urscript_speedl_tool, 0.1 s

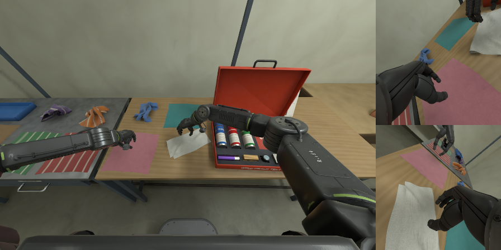R -12 564 425, -1 100 0, -99 -1 17, 40, tips 12 13 104, 18 66 105, 3 66 105, -11 66 102, -23 68 92. L -279 540 345, 0 100 0, -16 0 -99, 15, tips 13 -20 105, 12 -59 106, 5 -37 62, -8 -34 56, -18 -33 50. Base. Head 0 49. Camera 642, 0 75 66, 100 0 0

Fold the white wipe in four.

speedl(in_tool([0.054, 0.062, 0.023, 0.05, 0.06, -0.69]), a=5) # right
rq_move(128) # right
set_thumb([0.000, 0.000, 0.000]) # right
set_index([0.000, 0.000, 0.000]) # right
set_middle([0.000, 0.000, 0.000]) # right
set_ring([0.000, 0.000, 0.000]) # right
set_little([0.000, 0.000, 0.000]) # right
speedl(in_tool([0.000, 0.000, 0.000, 0.00, 0.00, 0.00]), a=5) # left
rq_move(207) # left
set_thumb([0.000, 0.000, 0.000]) # left
set_index([0.000, 0.000, 0.000]) # left
set_middle([0.000, 0.000, 0.000]) # left
set_ring([0.000, 0.000, 0.000]) # left
set_little([0.000, 0.000, 0.000]) # left
set_base([0.000, 0.000, 0.00])
set_head([0.00, 0.00])
